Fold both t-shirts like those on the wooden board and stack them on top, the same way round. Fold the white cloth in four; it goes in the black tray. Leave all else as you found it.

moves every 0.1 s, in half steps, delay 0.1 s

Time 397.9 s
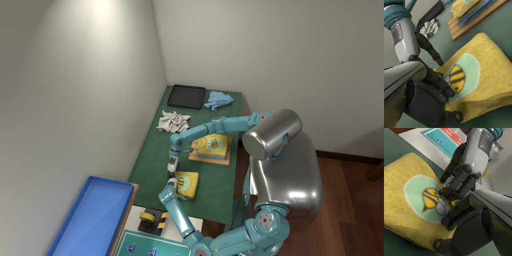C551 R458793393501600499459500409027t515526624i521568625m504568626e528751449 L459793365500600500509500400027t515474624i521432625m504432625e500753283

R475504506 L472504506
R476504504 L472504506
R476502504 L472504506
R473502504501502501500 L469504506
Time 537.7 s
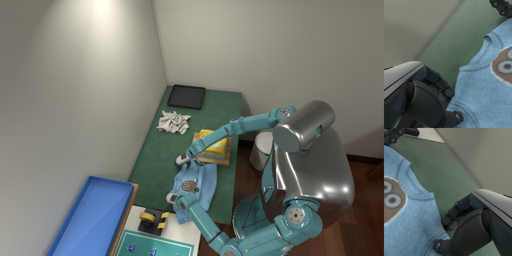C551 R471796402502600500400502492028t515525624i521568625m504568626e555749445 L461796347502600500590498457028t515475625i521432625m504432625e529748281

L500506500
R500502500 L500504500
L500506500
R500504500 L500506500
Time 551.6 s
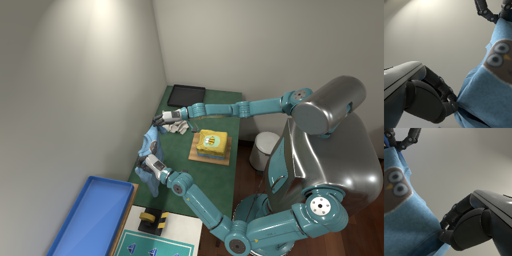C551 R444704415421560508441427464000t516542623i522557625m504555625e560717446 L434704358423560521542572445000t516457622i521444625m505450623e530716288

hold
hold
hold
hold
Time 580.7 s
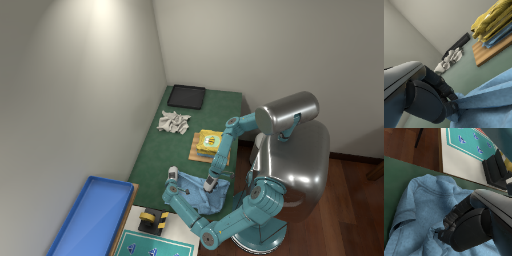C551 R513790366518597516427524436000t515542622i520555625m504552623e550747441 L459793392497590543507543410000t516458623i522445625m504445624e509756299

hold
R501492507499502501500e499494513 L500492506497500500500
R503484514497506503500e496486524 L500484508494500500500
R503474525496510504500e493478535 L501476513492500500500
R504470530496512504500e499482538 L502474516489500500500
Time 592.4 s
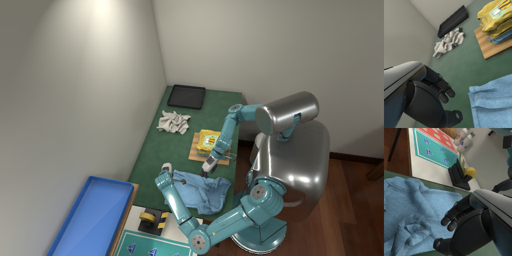C551 R509775381500600499417500444025t515527624i521567626m504567625e555741462 L454770378499600507520507402025t515473624i521433626m504433625e497739293

R508512483501530501500e497522469
R508512483500528500500m500499500
R510510484500526500500
R508508486500524500500
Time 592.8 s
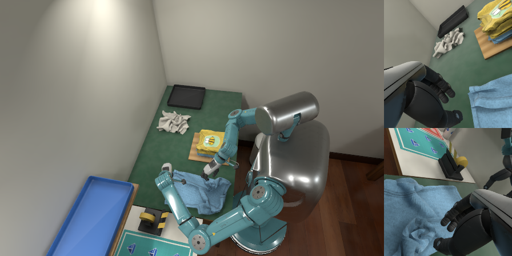C551 R511777377500600500407500462023t515528624i521566626m504566625e555746456 L454770378499600507520507402025t515473624i521433626m504433625e497739292

R506506489500520500500
R504506493500514500500
R501504496501508501500
hold
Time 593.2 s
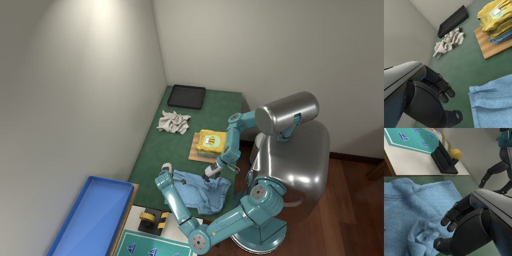C551 R512778375500600499403500475023t515528624i521566626m504565625e555749450 L454770377499600507520507402025t515473624i521433626m504433625e497739292

hold
hold
R499500499500502500500t500501500i500499500
R497500497500506500500
R497502494499510499500
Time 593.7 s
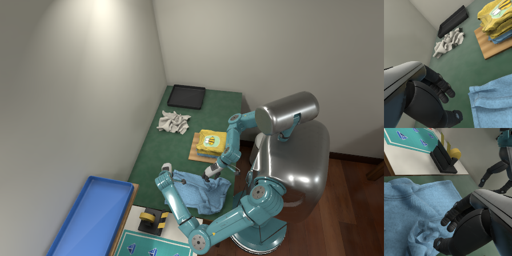C551 R512778375499600500403499476023t515528624i521566626m504565625e555749450 L454770378499600507520507402025t515473624i521433626m504433625e497739292

R497504492499512499500i500499500
R496506493500514500500t500501500m500499500
R496508496501514501500i500499500
R497508494500514500500
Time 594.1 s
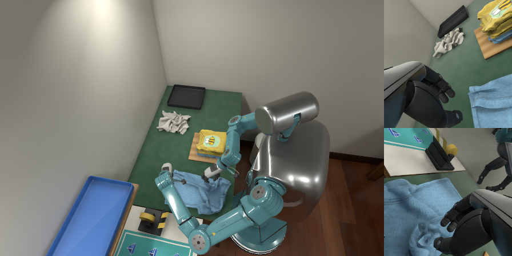C551 R511779374500600500401500484021t515529624i521565626m504565625e555750446 L454770377499600507520507402025t515473624i521433626m504433625e497739292

R497510494501514499500i500499500
R497512494501514499500t500501500m500499500
R499512496500514500500i500499500
R497514497500514500500e497500492
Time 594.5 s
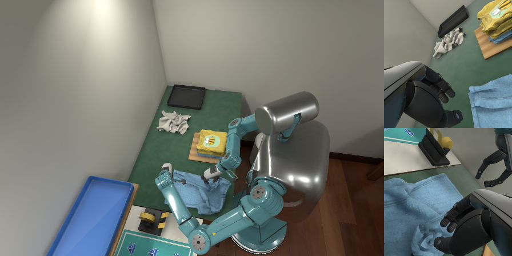C551 R511781372500600500400500494020t515529624i521564626m504564625e555752442 L454770377499600507520507402025t515473624i521433626m504433625e497739292

R497516497500514500500e493494493
R499520499500514500500e494494494
R499522499500514500500e497498494
R499526499500512500500e501504493
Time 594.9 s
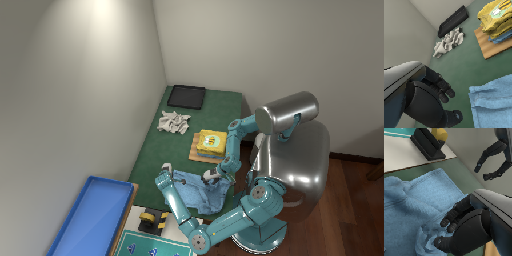C551 R510784372500600500400500505018t515530624i521563626m504564625e554752440 L454770377499600507520507402025t515473624i521433626m504433625e497738292

R499528499500512500500
R500526500500510500500
R500518500500506500500
R500510500
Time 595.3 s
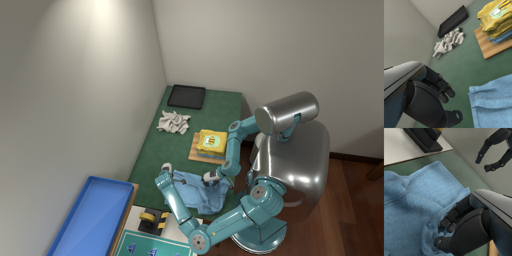C551 R510790372500600500401500513018t515530624i521563626m504564625e555753438 L454770377499600507520507402025t515473624i521433626m504433625e497739292

hold
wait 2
Rt500503499i500497499m500499499
Rt501510498i500493498m500497499
Rt501516495i499489496m500495498
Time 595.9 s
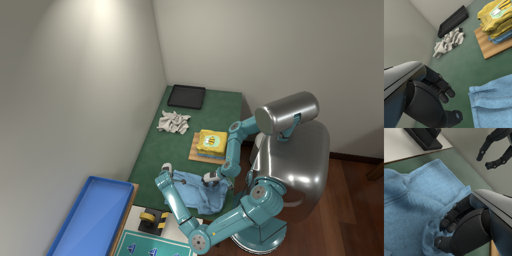C551 R510791372500600500401500514017t515530624i521563625m504563625e555754438 L454770378499600507520507402025t515473624i521433626m504433625e497739292

Rt501517494i499490496m500494498
Ri500492498
hold
Rt501509497i500493498m500498500
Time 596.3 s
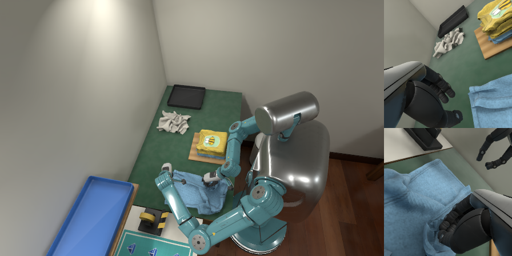C551 R510791372500600500401500514000t516542621i520555623m504557623e555754438 L454770377499600507520507402025t515473624i521433626m504433625e497739292

Rt502509497i499492497m500498500
Rm500498500
Rt502508497i499491497m500498500
Rm500498500
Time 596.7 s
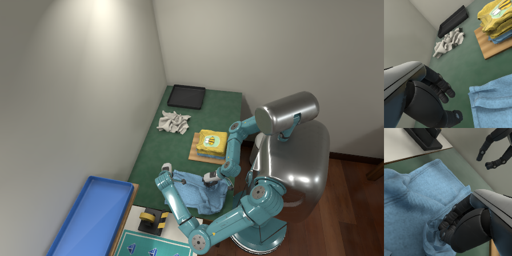C551 R510791372500600500401500514000t514545620i521555624m504555623e555754438 L454770377499600507520507402025t515473624i521433626m504433625e497739292

Rt503508498
Ri500492497m500498500
Ri500492497
Rt503508497m500497499
Rt503509497i499491497
Rm501497499
Ri499490496m501497499
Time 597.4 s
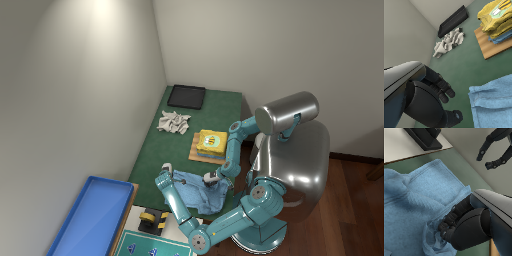C551 R510791372500600500401500514000t514547621i521553624m504554624e555754438 L454770377499600507520507402025t515473624i521433626m504433625e497739292

Rt503509496m501496499
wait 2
R500492503500498500500
R501486504500496500500
R501478507500494500500
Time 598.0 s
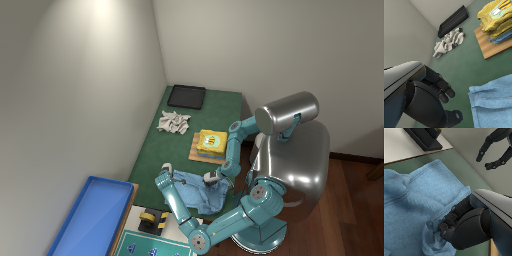C551 R510790372500600500401500513000t514547621i522552624m505553624e555753438 L454770377499600507520507402025t515473624i521433626m504433625e497739292

R503474508500492500500i498490496
R504472510500492500500
R503478508500492500500t501495503i500498501m499497501
R501488504
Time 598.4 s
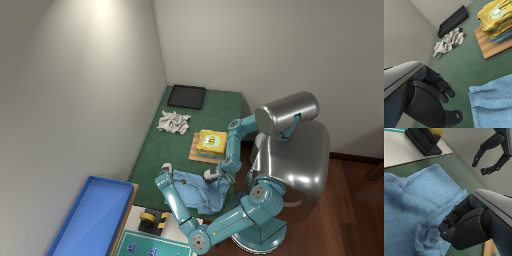C551 R511785374500600500400500508000t514547621i520553625m505553624e555752441 L454770378499600507520507402025t515473624i521433626m504433625e497739292

Rt502497503
Rt502501500i499495498m500499499
Rm500499499
R503500497500502500500t501503499m500498499
R503500494500506497500t501502499
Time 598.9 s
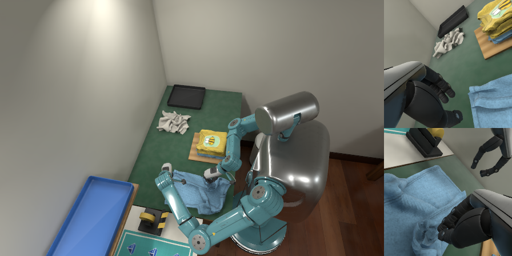C551 R511784374500600500400500506000t514542624i521551625m504551625e554751442 L454770377499600507520507402025t515473624i521433626m504433625e497739292

R506500491499508496500t501500500i500499500m500501500e493498487
R506500491499510496500t501497500i500503500m500504500e490494487
R506498491500510497500t501493501i500507500m500508500
R507498493500510497500t501495501i500504500m500504501
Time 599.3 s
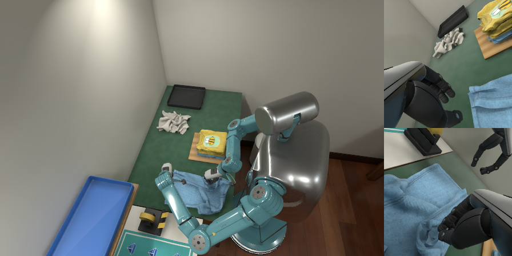C551 R512784373502600499401502512000t514542624i521552626m504552625e553751440 L454770377499600507520507402025t515473624i521433626m504433625e497739292

R507500490499510496500t501494500i500506500m500506500e496498484
R507502493499510496500e493494487
R506500494499510496500t500496500i500504500m501504500
R506500494499510496500i500503500
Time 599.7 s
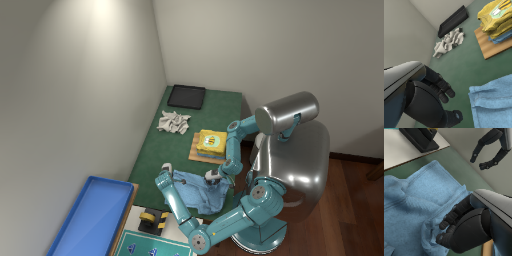C551 R513784371505600499402505519009t515535624i521559625m504559625e552751437 L454770377499600507520507402025t515473624i521433626m504433625e497739292

R506500491499510496500t500496500i500503500m500503500e496496484
R504500493500510497500t500496500i500504500m500504500e490490487
R506500494501510496500e490490490
R506500494500510494500t500497500i500503500m500503500e491492489
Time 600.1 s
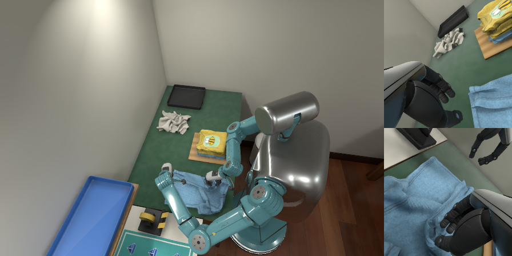C551 R515784370507600497404508526016t515531624i521562625m504563625e551750434 L454770377499600507520507402025t515473624i521433626m504433625e497738292

R504500496499510496500e493492493
R506504497499510496500e494492494
R507510496499510496500
R506514494499510496500e497498494
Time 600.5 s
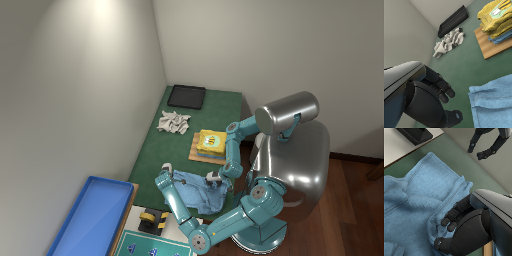C551 R516784369511599496406511533022t515528624i521565625m504566625e550748433 L454770377499600507520507402025t515473624i521433626m504433625e497738292

R504520496499510496500
R503522500499510496500
R503522500499508496500
R503522500
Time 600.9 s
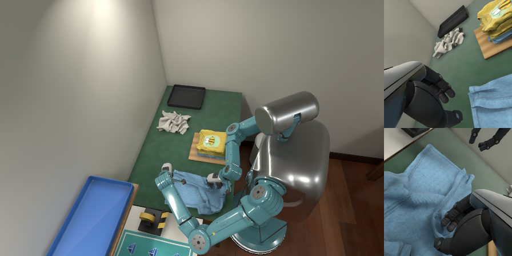C551 R517788368513599494409514540022t515528624i521565625m504566625e550749431 L454770378499600507520507402025t515473624i521433626m504433625e497739293

R501524499499502499500
R500522500500502500500
R500518500
R500512500
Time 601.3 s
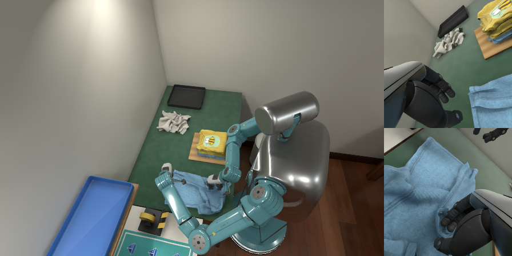C551 R517793368514599494411516542022t515528624i521565625m504566625e552751431 L454770378499600507520507402025t515473624i521433626m504433625e497739292

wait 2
R500502500
hold
Rm500500501
hold
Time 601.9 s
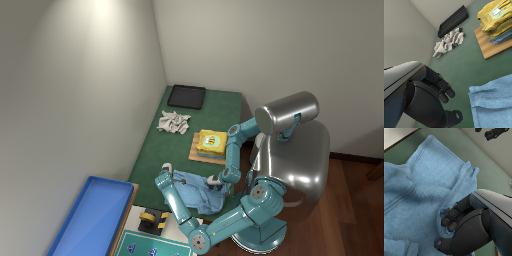C551 R517794368514599494411515542022t515528624i521565625m504565625e552751431 L454770377499600507520507402025t515473624i521433626m504433625e497738292

hold
hold
Rm500501500
hold
hold
R500502500
Rm500501500
R501502501500502500500
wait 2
Ri500499500
Rt501501500
Rt501507499i500496499m500498500
R500502500t500502500i500498500
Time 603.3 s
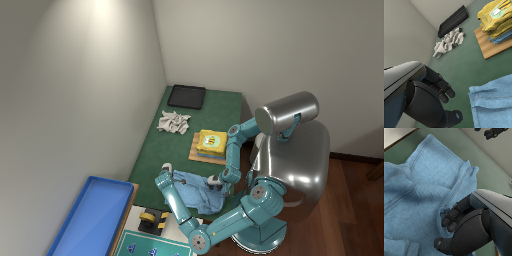C551 R518795368514599494411515543021t515529624i521564625m504565625e552752430 L454770377499600507520507402025t515473624i521433626m504433625e497739292

Rt500505499i500496499
Rt500498501i500501501
Rt500501500i500499500
Rt500497501i500501501
R499502501t500501500i500498500
Rt501508498i500494498m500497499
Rt500503500i500498500m500497500
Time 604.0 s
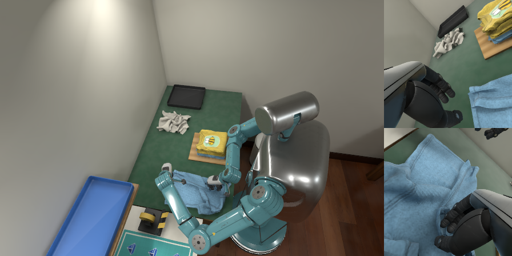C551 R517795368514599494411515543016t515531624i521562626m504563625e553752430 L454770377499600507520507402025t515473624i521433626m504433625e497739292

Rt500501500i500499500m500501500
Rt500505499i500496499m500499500
Rt501514495i500490496m500496498
R500502500t501517494i499489496m500494498
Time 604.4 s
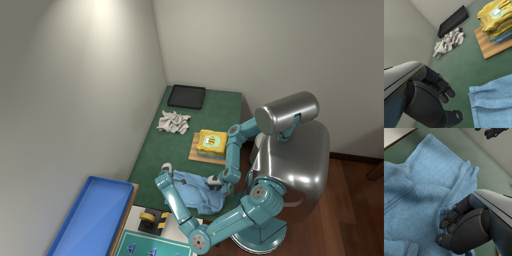C551 R517795368514599494411515543009t516536624i521558625m504562624e553752431 L454770377499600507520507402025t515473624i521433626m504433625e497739292

Rt501512495
Rt501510496m500498500
Rt502509497
Rt502508497i500493498
R500502500t502506498i500494498
Rt501504499i500495499
Rt501502500i500496499m500500501
Rt501501500i500497499m500501501
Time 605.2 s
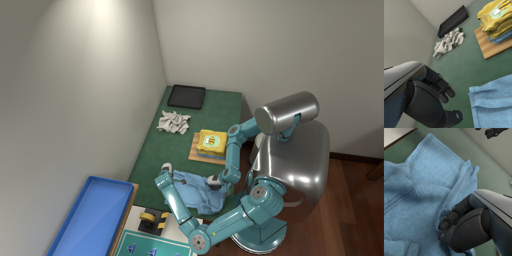C551 R517795368514599494411515543000t515541622i521555624m504557623e553752431 L454770378499600507520507402025t515473624i521433626m504433625e497739292

R501502499t501500500i500498500
Rt501499501i500499500
Rt500498501m500501501
hold
Rt501504499i500497499m500499500
Rt501508497i500494498m500498499
R497502500t502514495i500491497m500496499
Rt502516494i499489496m500496499
Rm500496499
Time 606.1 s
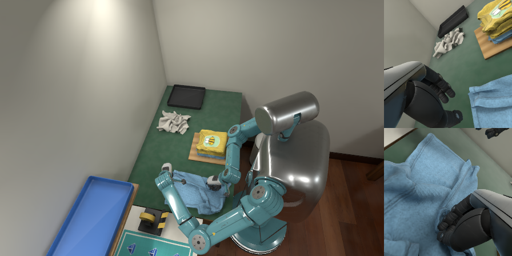C551 R517796368514599494411515543000t516540623i521554625m504555624e553752430 L454770378499600507520507402025t515473624i521433626m504433625e497739292

Rt502516494
Ri499488495
Rt502517493
Rm500497498
R501502501
Rm500497499
R500502500
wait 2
R501494501499496501500
R501486501500494503500
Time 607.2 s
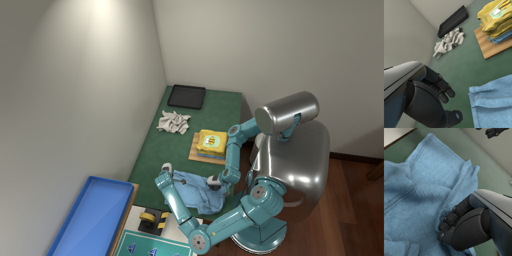C551 R517796368514599494411515543000t515540623i520554625m504554624e553752431 L454770377499600507520507402025t515473624i521433626m504433625e497739292

R500478503500490503500
R499472504501488504500
R500472506501488504500
R500472506501488504500
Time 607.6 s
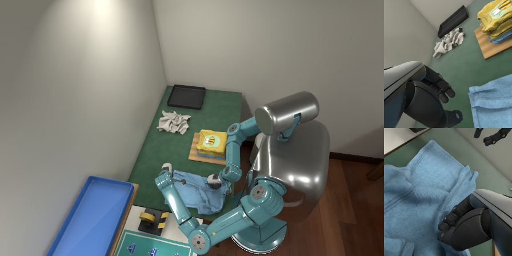C551 R517792369512599495408513537000t515541623i520554625m504553623e552750433 L454770377499600507520507402025t515473624i521433626m504433625e497739292

R500474506501486504500
R500476506501486504500
R501478507501486504500
R500478508501488504500
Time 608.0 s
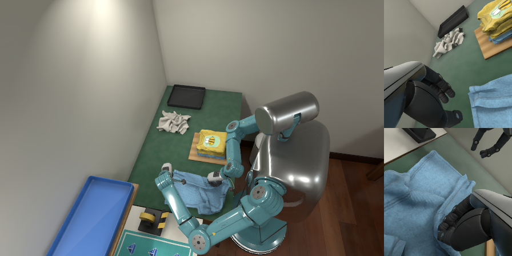C551 R517786370509600497404510528000t515541623i520554625m504553623e550748436 L454770378499600507520507402025t515473624i521433626m504433625e497739292

R499484507500490503500
R499490504501494501500
hold
hold
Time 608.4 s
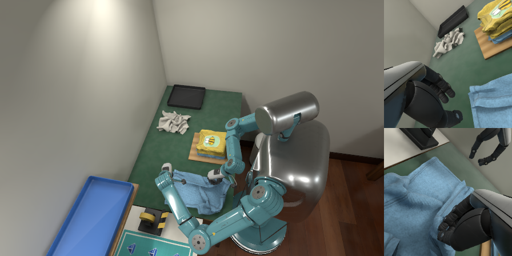C551 R517783371507600498402507521000t515541623i520554625m504553623e549746438 L454770378499600507520507402025t515473624i521433626m504433625e497739292

hold
hold
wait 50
R499498501499492501500
R499496504499484501500
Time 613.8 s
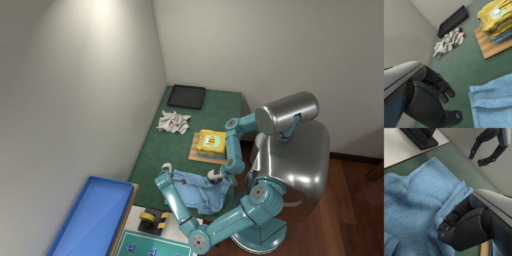C551 R517783371507600498402507520000t515541623i520554625m504553623e549746438 L454770377499600507520507402025t515473624i521433626m504433625e497739292

R497494509500478500500e495484528
R496492510501472501500e495480534
R496488513500470503500e496480538
R497488514499468501500
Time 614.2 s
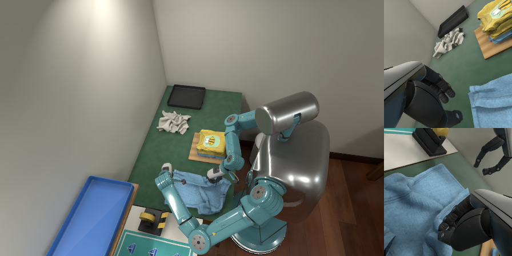C551 R516781373506600500400506503000t515541623i520554625m504553623e548744444 L454770377499600507520507402025t515473624i521433626m504433625e497739292

R497486517500468500500
R499486516501470501500
R500484517500470503500
R500484520499470504500
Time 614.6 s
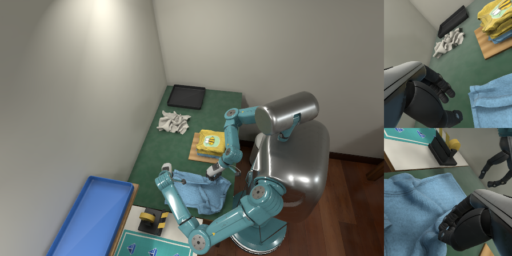C551 R516778376505600501402505481000t514542623i520554625m504553623e549740452 L454770377499600507520507402025t515473624i521433626m504433625e497739292

R502482524497470503500
R502480527497470503500
R502480527499472504500m501498499
R503482523499476504500t502494503i501502502m500501502
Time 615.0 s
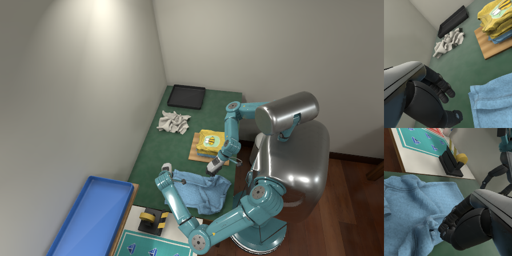C551 R516774381502600500409502459000t513546621i520551624m504553623e551736462 L454770377499600507520507402025t515473624i521433626m504433625e497739292

R502490516499486501500t502497503i501499501m500498502e509480525
hold
Rt502501500i500497499m500499500
R500500500500500500500t502507498i499493498m500498499 L500500500
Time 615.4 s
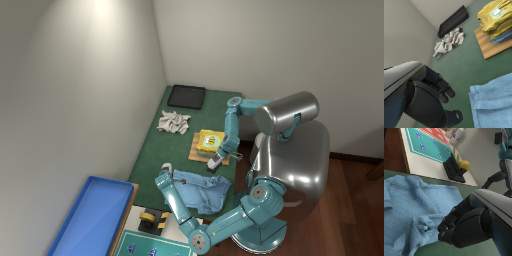C551 R516773384501600500412500452000t514542624i521552625m504552626e553732468 L454770377499600507520507402025t515473624i521433626m504433625e497738292

Rt502504499i499496499m500499499
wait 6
Rt502503499i500497499
hold
hold
Ri500497499
hold
R500500503500498500500t501501499i500498499 L507500496
R501500507500496500500t501500499i500500499 L517502489500498500500
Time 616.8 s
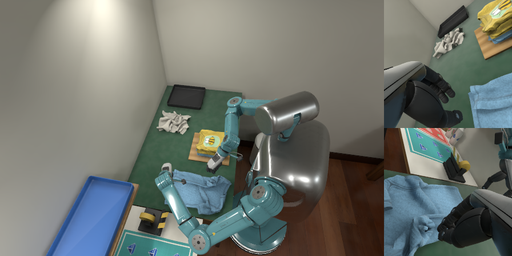C551 R516772384501600500413500451000t514542624i521551626m504552625e553732468 L455770377499600507520507402025t515473624i521433626m504433625e497738293

R500500511500492500500t501494500i500506500m500505500 L530502481497494500500
R500500514500490500500t501493500i501509501 L539504477497492500500m500501500
R499500518500490500500t501493501i500507501m500507501 L547506476496492499500
R499500518500488500500t500494500i500506500m500506500 L548508474497492497500
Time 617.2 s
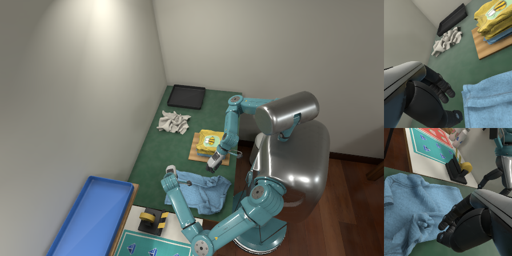C551 R516772386501600500416500446005t515537624i522558626m504556625e555731470 L461771374498600506524506403025t515473624i521433626m504433625e500739287

R496500518500488503500t500495500i499504499m500506500 L548508477499492499500
R496500518500488503500t500493500i499507499m500508500 L548510480497492500500
R496502518500486500500 L549510481496492499500
R493504518501482499500i500504500 L549510484497494497500
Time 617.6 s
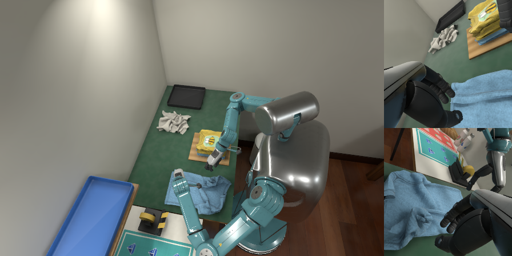C551 R515772390499600500421499439019t514530624i521564625m504564625e557729475 L472773369498600504530504405025t515473624i521433626m504434625e504738279

R492506517500480500500 L549512484497494497500
R490506516500480500500 L551516486
R489508517500480500500 L548516488497496500500
R489508514500482500500 L542516488497494500500
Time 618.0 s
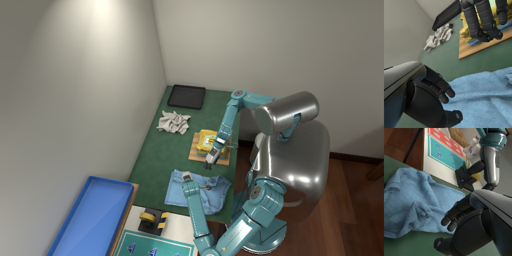C551 R514774394500600500430500428024t515528624i521566625m504567625e559727478 L482775366499600502534502406025t515473624i521433626m504434625e508738274

R490508513500486500500 L534514491
R490506510500490500500 L528510494499498499500
R494502506500494500500 L517506497499498499500
hold
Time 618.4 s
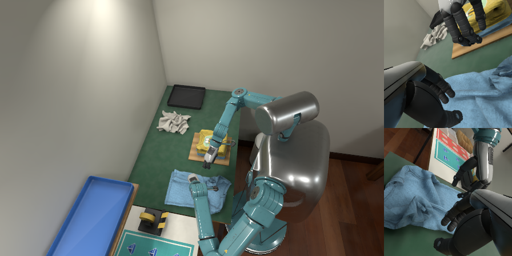C551 R511775396500600500437500422024t515528624i521566625m504567625e560725479 L489778364499600501536501407025t515473624i521433626m504434625e511739271

hold
R499500499i500501500m500499500 Li500501500
R492500500500498497500i500499500 L506500500500504500500t500499500
R484502502499494496500t501501500 L511498500500510500500t500498500i500502500m500501500
R477502503499492493500t501503500 L518498501499516499500t500497499i500503499
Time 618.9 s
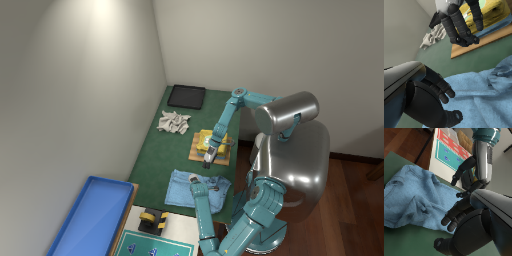C551 R511775396500600500438500421024t515528624i521567625m504566625e560724479 L490778364500600500536500407024t515473624i521434626m504434625e512739271

R475502503497492492500t500502500m500499500 L523498503499520499500t500499500i500502500m500502500
R472504500497492492500t500502500i500499500 L524498504500520500500t500498500i500502500
R472506500497492492500t501506498i500496499m500497499e480490483 L524498504500520500500t501494499i500504499m500502499
R475506497497490492500t500499500i500501500m500499500 L524498507500522500500t500501500i500501500m500501500
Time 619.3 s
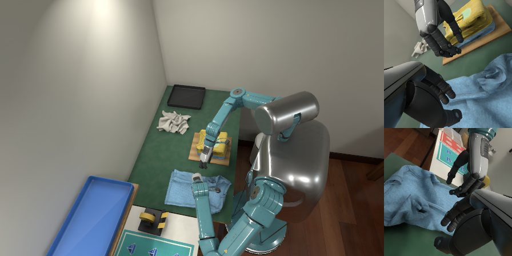C551 R506776397506600499443502418020t515530624i521565625m504565625e557723477 L494778365500600500524500403020t515471624i521436625m504435625e511738271

R476506496497490492500t500504499i500498499m500498499 L523498508500522500500t500496499i500503499m500502499
R479508493497490492500t499498501i500501501m500499500 L523500508501520499500t499501501i500499501m500501501
R480508494497492492500t500501500 L523500508501520499500t500499500i500501500m500501500
R483508492497492492500t501506499i500496500m500498500 L524500510500520500500t501493499i500504499m500502500
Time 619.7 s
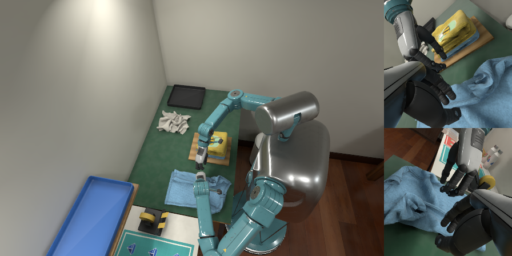C551 R501777396513599497449504414016t515533623i521564625m504563625e552723472 L499777366500600500509500400015t515468623i521439625m504437625e510738272

R486510492497492492500t500500501i500497500m500498501 L526500511499520499500t500500501i500501500m500501500
R487512487497490492500t500501500i500498499m500499500 L526502514499522499500t500497499i500502499m500502499
R487514485497490494500t499498501i500499500m500499500 L524502515500522500500t499504501i500497501m500499500
R489516480497492494500t500501500i500499500 L527504518500520500500
